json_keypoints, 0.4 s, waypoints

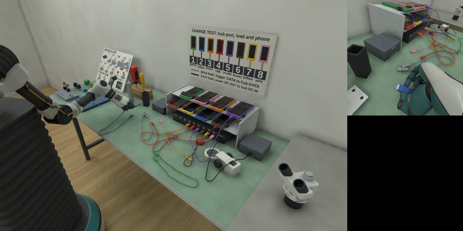R 537 -375 795, 42 -12 -90, -28 -96 0, 4, tips 18 33 107, 18 59 108, 7 44 63, -10 42 56, -22 42 51. Base. Camera -517 -938 1442, 82 22 -52, 23 -97 -4
{"arm": {"points": [486.6, -360.5, 903.0, 540.4, -363.5, 795.1, 533.7, -386.7, 795.1], "thumb": [18.2, 32.5, 106.7], "index": [18.1, 59.1, 108.1], "middle": [6.6, 44.4, 63.0], "ring": [-9.7, 41.6, 56.1], "little": [-21.9, 41.6, 50.9]}, "base": [0.0, 0.0, 0.000]}

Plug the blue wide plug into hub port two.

{"arm": {"points": [470.1, -393.9, 955.3, 522.7, -403.0, 847.4, 515.6, -421.7, 847.4], "thumb": [18.5, 40.5, 102.7], "index": [20.0, 50.9, 103.6], "middle": [6.6, 44.5, 63.0], "ring": [-10.7, 43.5, 55.2], "little": [-21.6, 41.7, 50.9]}, "base": [0.0, -0.1, 0.000]}
